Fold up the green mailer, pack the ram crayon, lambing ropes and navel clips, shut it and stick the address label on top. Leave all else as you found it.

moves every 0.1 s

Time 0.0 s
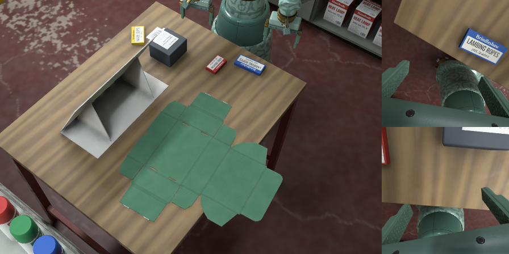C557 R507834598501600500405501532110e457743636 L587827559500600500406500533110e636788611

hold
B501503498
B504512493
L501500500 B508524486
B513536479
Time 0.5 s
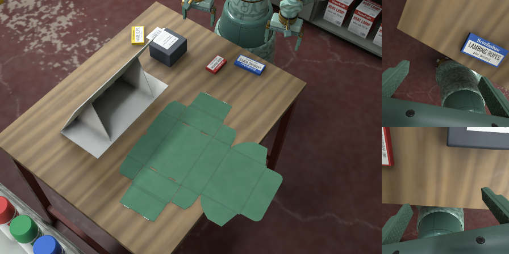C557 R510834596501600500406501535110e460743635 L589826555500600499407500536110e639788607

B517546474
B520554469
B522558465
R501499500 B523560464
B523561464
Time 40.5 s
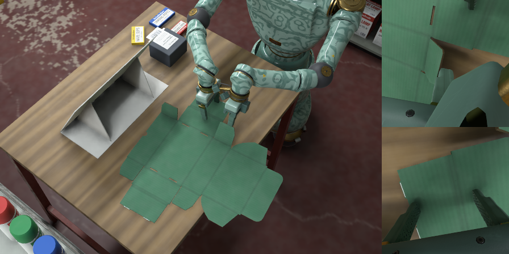C557 R521860502513599492449499414084e508815578 L536849477484595472547533582000e615812505

L489495483488500507500
L486498477494500504500
L484503473
L484507473
L485512474498500501500
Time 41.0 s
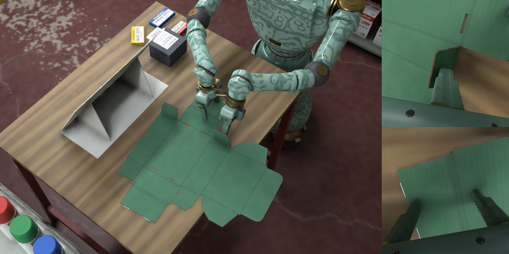C557 R521860502513599492449499414084e507815578 L530849466478590462545544578000e610811507

L487517476495500503500
L488522478493500504500
L489522480492500504500
L492514488495500503500
L498503497
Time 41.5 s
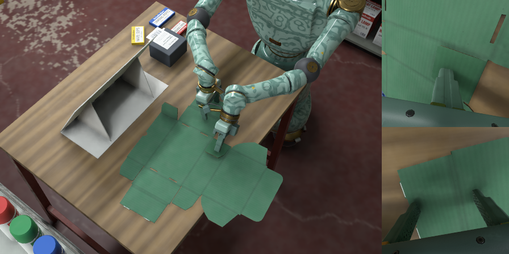C557 R521860502513599492449499414084e508815578 L524858456474584453542554573000e604812512

L504488507503500499500
L509473516506500497500
L512464522508500496500
L513465523508499495500
L513466524508499495500
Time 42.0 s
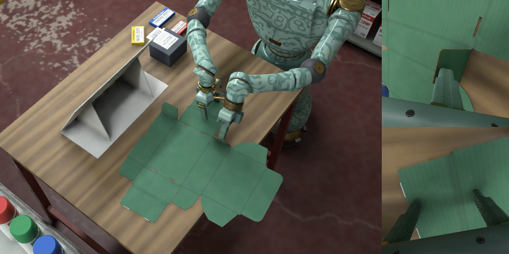C557 R521860502513599492449499414084e508815578 L529845464478589461544545578000e608809508

L513468523507500496500e506484493
L509479515505501497500
hold
hold
hold
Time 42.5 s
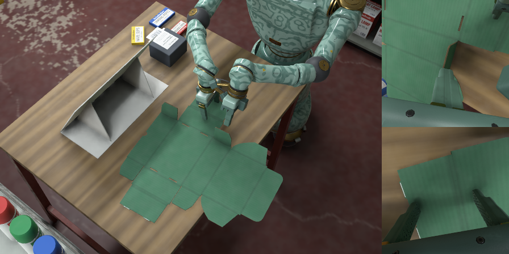C557 R521860502513599492449499414084e508814578 L532837470481593467546538580000e610804506

hold
R500488501500500500500 L497502499502500499540
R497466501500503500500 L495504499505500497540
R489454503499510500500 L494504499505501497540
R482458507498517500500 L495505500504501498540
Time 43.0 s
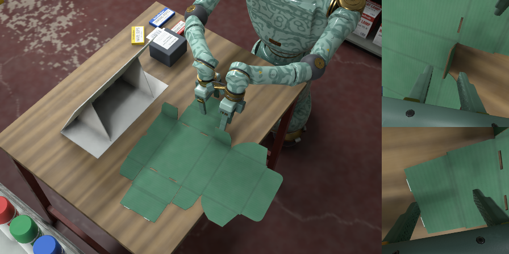C557 R519849503512599491444499417085e505809578 L530838469484595473548532582040e606802509

R476467508498523500500 L497517500503501498535
R472473508498527499500 L500528500
R471475509498528499500 L501534501500500500500
R473476509498526500500 L501532500
R484485506499516500500 L500520501
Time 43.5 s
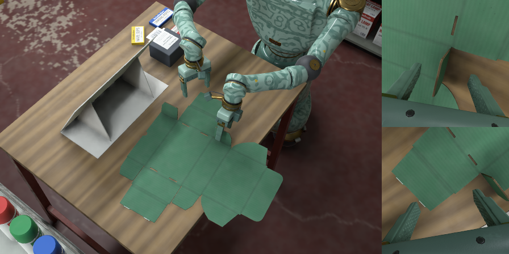C557 R505834507506598483413497451085e494801585 L530851469485596475549529582075e604808511

R494495502500506500500
hold
hold
hold
hold
R501499501
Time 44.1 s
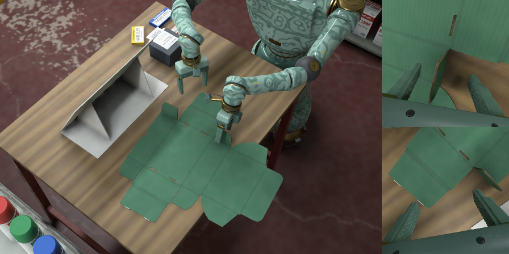C557 R503833507506598483410497456085e494800586 L530853469485596475549529582075e604809511

R501499502 L501499501
hold
hold
hold
L500500500500500500460
L500500501500500500460
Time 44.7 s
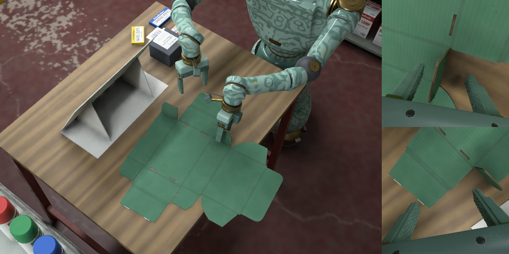C557 R503833508506598483410497456085e493800586 L530853469485596475549529582051e604809511

L500499501500500500460
L501499501500500500464
hold
hold
L500500500
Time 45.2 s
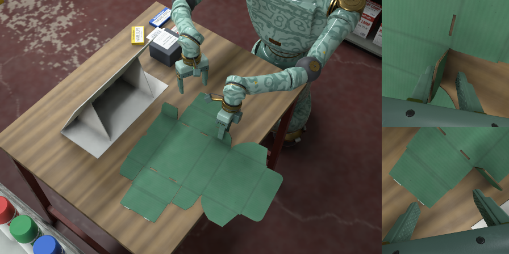C557 R503833508506598483410497456085e493800586 L530853469485596475549529582030e605809511

hold
hold
hold
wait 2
R500499500499507500460 L515499498500508500500
R500499500499514500460 L530498496500515500500
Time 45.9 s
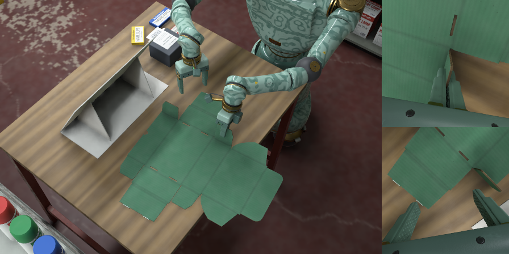C557 R503833508505598482409497459083e493800586 L531853469484596476552529580002e607810509

R501499500499517500460 L538499494500518500500
R502499500498516500460 L535499493501519500500
R500499501498516500460 L531499493502518498500
R500499501499517500487 L529499492503518497500
R500499500499516500500 L527499492503518496500
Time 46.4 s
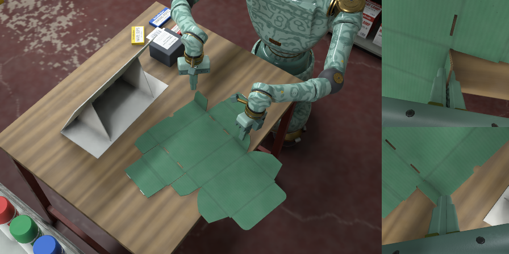C557 R503833508499598479401497489000e492799588 L549853465479596484577526558002e626815502

R500500500498516500500 L525499492502518496500
R500500501498516500500 L523499493502517496500
R500499501498517500500 L521499494502517496500
R501499500499517499500 L519499495502518496500
R501499500499516499500 L517499496501518496500
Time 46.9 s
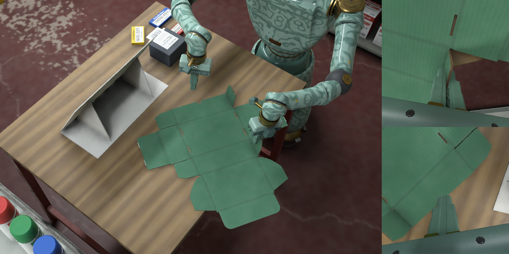C557 R503833507493597478402498519000e491797588 L560853462482598495594518530002e632814500

R500499501499516500500 L515499496501518496500
R500499501498516500500 L512499496501517496500
R500499501498516500500 L509498498500517496500
R500499501499516500500 L507498499500518495500
R501499501499516500500 L506499501499518495500
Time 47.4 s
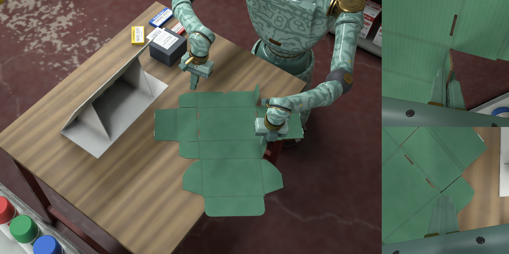C557 R503833507487597478412499547000e492795588 L566852460489599501599511498002e631813499

R501499501499515500500 L505500502499518496500
R500499501499510500500 L504499505499518496500
L501498508499518496500
L498499513499518496500
L495499517499518496500
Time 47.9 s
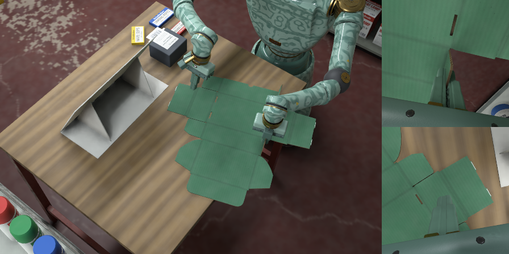C557 R503833508484597480420500560000e492793587 L567852463497600501594503465002e629813500

L494499522499518498500
L492499525500518499500
L491500529500518500500
L489499533500518500500
L488499535500518500500
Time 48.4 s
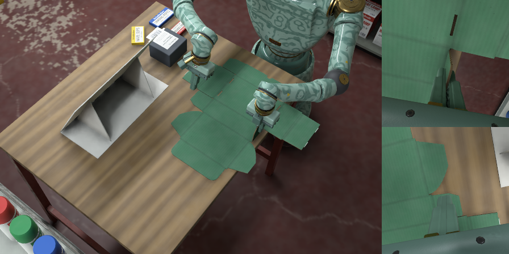C557 R503833508484597480420500560000e492793587 L563852477500600500577500436002e629815501

L489499534501517500500
L493499522501510500500
hold
L500499501500500500500
hold
hold
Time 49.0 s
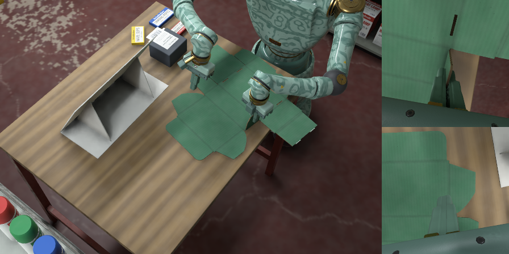C557 R503833508484597480420500560000e492793587 L560852486500600500566500424002e628816501

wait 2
L500500501500501500540
L500500501500501500540
L501499501500500500540
L501499500500500500540
L500499500500500500540
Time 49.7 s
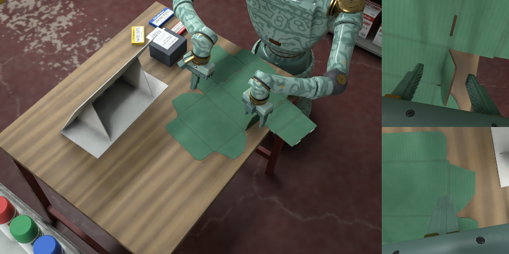C557 R503833508484597480420500560000e492793587 L560852486500600500565500424082e628816501

L500499501500500500515
hold
hold
L500490500500498500500
L500471500500494500500
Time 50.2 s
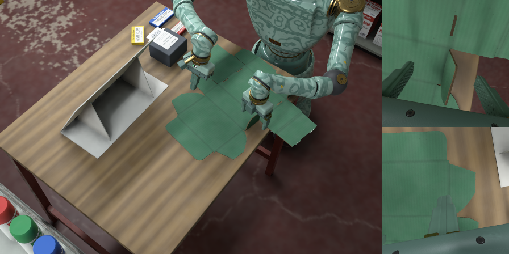C557 R503833508484597480420500560000e492793587 L559851486500600500566500425097e628815501

L500463500500486500500
L501468500500474500500
L501475500500465500500
L500478500500463500500
L500482500500471500500
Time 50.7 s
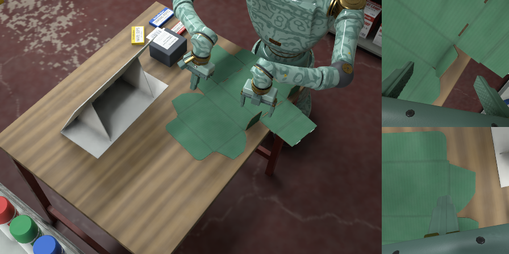C557 R503833507484597480420500560000e492793587 L559836486500600500593500463097e629800498

L500491501500486500500
hold
hold
hold
L501499500500500500500 B496502497
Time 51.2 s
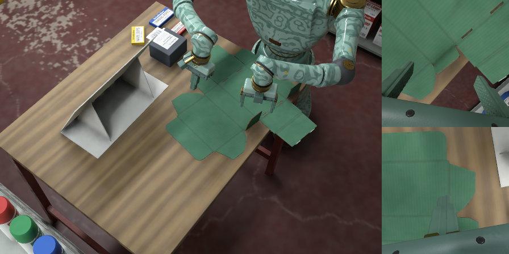C557 R503833508484597480420500560000e492793587 L559834486500600500597500475097e629797498

B486507487
B472514473
B461522459
B454531446
B451537440
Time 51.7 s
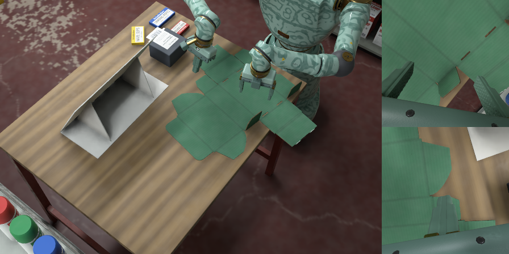C557 R506833532482597482428500569000e503793608 L559833504500600500593500464097e630797506

B455531449
B464519464
B477509478
hold
hold
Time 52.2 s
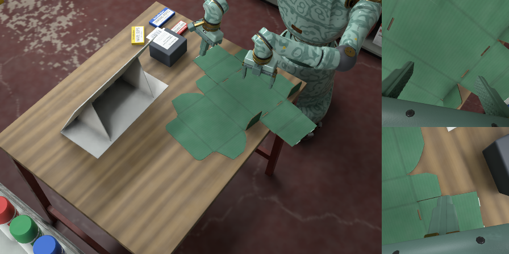C557 R512832549480597483434500576000e518793629 L562833516500600500589500455097e632797512

hold
hold
hold
L501499501
hold
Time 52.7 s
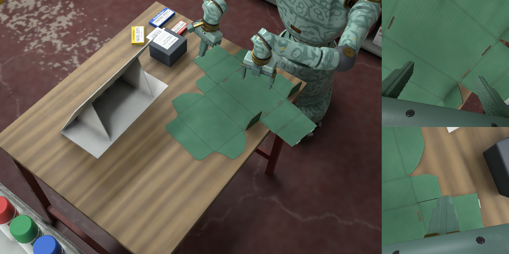C557 R511833549480597483434500575000e517793629 L562834515500600500589500455097e632797512

hold
hold
R498512498 L501507497500486500500
R496525496 L500516493500472500500
R494531495 L500520491500466500500
R494530495 L500519491500466500500
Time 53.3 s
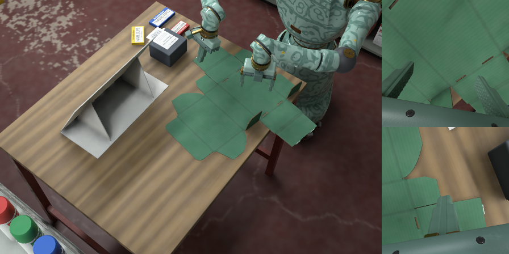C557 R509841547481597484434500575000e518798628 L562839513500600501599500486097e633798512

R495529495 L501518492499466500500
R496528495 L501519492499466500500
R497524496 L500519491500467500500
R498521498 L501520491500467500500
R500517499 L501522492500470500500
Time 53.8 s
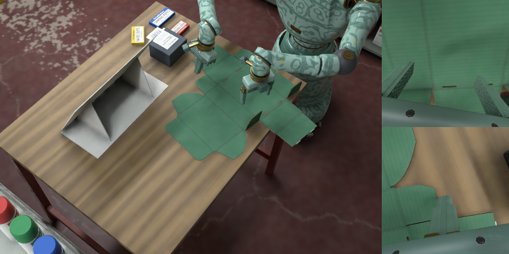C557 R507855544481597484434500575000e520806626 L562850508500600500589500546097e634801512

R500514500 L501525494500475500500
R501512500 L500526497500486500500
R501511500 L500525499499495500500
R501506500 L501515500
L500505501
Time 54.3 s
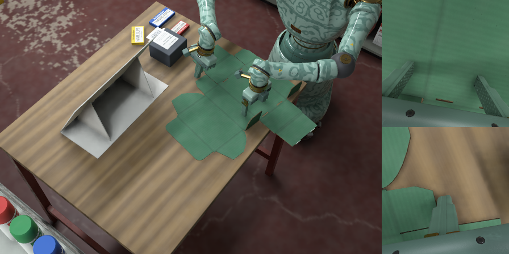C557 R507861544480597483434500575000e521809626 L562861506500600500575500566096e634806512

R501504500500500500500
hold
hold
R504502497502500501500 L500506501
R508500494503501502500 L500507501
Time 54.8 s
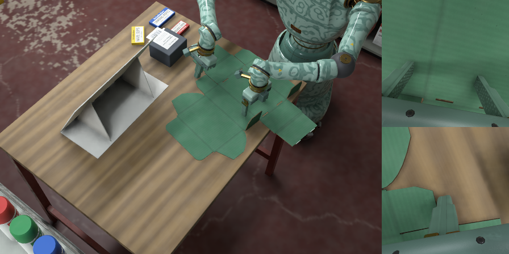C557 R507861544479596484435498576000e521809625 L562861506500600500575500566096e634806512

R508500493 L501508501
R504499496
R503494496 L500508501
R504487495
R506480493496499496500
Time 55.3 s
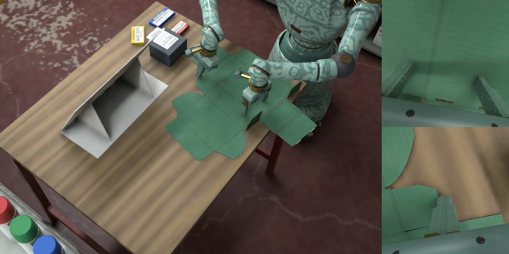C557 R509858543477596486435495576000e523807623 L562861506500600499575500566096e634806512

R508478491493497493500
R509482490489496490500
R510486490487495488500
R510491490486495487500
R511494489486495487500
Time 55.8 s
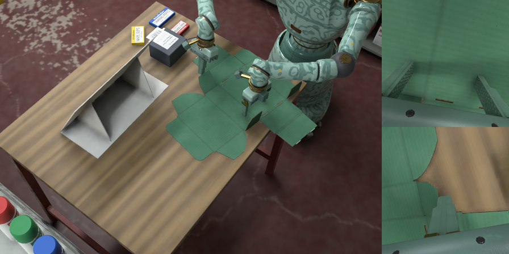C557 R511849540494595468432519570000e519807629 L562861506500600499575500566096e634806513

R512496488486494487500
R513497487487494488500
R516498482490497492500
R519499478495499496500
R521503475500500500500
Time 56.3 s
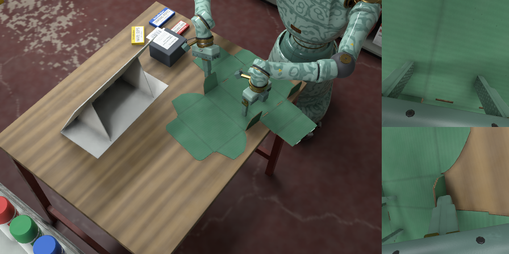C557 R519847532511586451432543560000e520813629 L562861506500600500575500566096e634806512

R520507475504501503500
R519512477504502504500
R517517479503501503500
R516521481
R515521483501500501500
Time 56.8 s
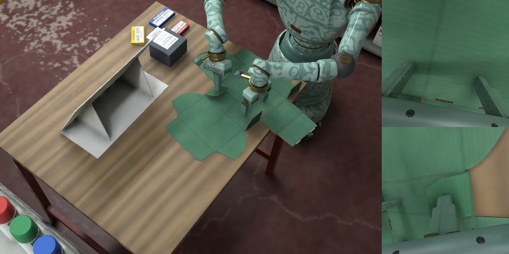C557 R529854520507589456432537563000e530812616 L562861506500600500575500566096e634806512

R509514490
R502503497
R494487506502501501500
R488473513504502503500
R485465518506502505500
